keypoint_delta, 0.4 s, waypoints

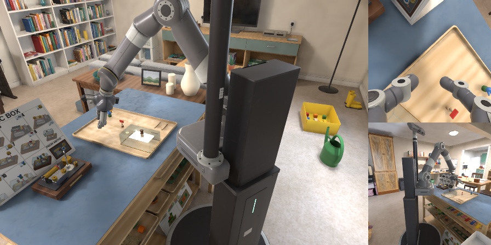R -421 629 1008, -38 92 13, -33 -27 90, 34, tips 0 -30 176, 30 125 157, 0 27 178, -30 120 161. Base. Camera 1566, 0 54 84, 100 0 0

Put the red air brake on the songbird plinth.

R515502585570511508530521472t500500500i500500501m500500500r500503497 B500500500
